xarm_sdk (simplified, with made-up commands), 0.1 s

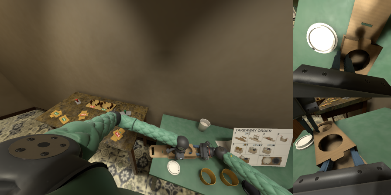R 632 -119 17, -12 89 -45, 99 14 0, 49. L 518 -18 35, 0 0 -100, 88 47 0, 12. Base. Camera 135 38 876, 69 37 -63, 47 -89 0
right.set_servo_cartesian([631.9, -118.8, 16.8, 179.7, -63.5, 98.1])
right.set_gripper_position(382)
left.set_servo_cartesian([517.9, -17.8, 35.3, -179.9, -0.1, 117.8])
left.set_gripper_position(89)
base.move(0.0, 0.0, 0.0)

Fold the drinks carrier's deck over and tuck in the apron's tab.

right.set_servo_cartesian([629.9, -119.2, 7.9, 179.6, -62.1, 98.2])
left.set_servo_cartesian([520.9, -16.4, 30.7, -179.9, -0.1, 117.7])
left.set_gripper_position(48)
base.move(0.0, 0.1, 0.0)
